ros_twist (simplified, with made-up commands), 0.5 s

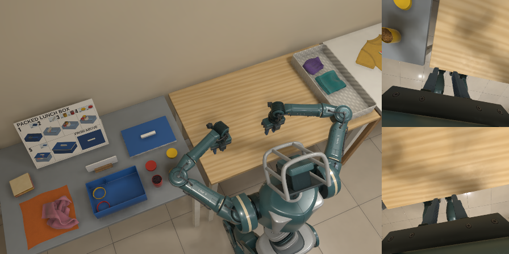R 412 -147 993, 0 0 -100, 1 -100 0, 32. L 411 154 993, 0 0 -100, 1 -100 0, 33. Base. Camera -338 595 2601, 49 -19 -85, -37 -93 -1

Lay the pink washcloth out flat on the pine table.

right_twist: {linear: {x: 0.000, y: 0.000, z: 0.000}, angular: {x: 0.00, y: 0.00, z: 0.00}}
right_gripper: {position: 0.032}
left_twist: {linear: {x: 0.000, y: 0.000, z: 0.000}, angular: {x: 0.00, y: 0.00, z: 0.00}}
left_gripper: {position: 0.033}
cmd_vel: {linear: {x: 0.001, y: 0.096}, angular: {z: 0.000}}
